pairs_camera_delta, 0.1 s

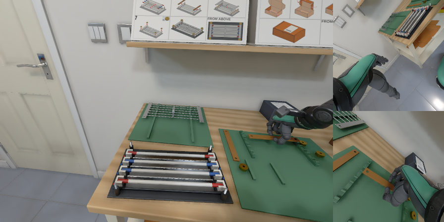R 410 108 539, -2 85 53, 12 -52 85, 7, tips 18 31 107, 18 61 109, 6 44 67, -10 40 59, -21 40 54. L -408 133 131, -3 87 48, -41 43 -80, 96, tips 15 12 123, 21 -106 124, 4 -106 125, -13 -107 122, -28 -104 102. Base. Head -6 14. Camera 1202, 3 -87 -49

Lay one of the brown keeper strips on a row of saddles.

R: position x=-31 y=-11 z=-23 rotation rx=+0.3 ry=-9.6 rz=-5.4 grip=-7 thumb thumb_x=+0 thumb_y=+5 thumb_z=-3 index index_x=+1 index_y=-8 index_z=-4 middle middle_x=+0 middle_y=+0 middle_z=-3 ring ring_x=+0 ring_y=+1 ring_z=-2 little little_x=+0 little_y=+1 little_z=-2 | L: position x=+0 y=+0 z=+0 | base forward=+0 left=+0 turn_left=+0.0
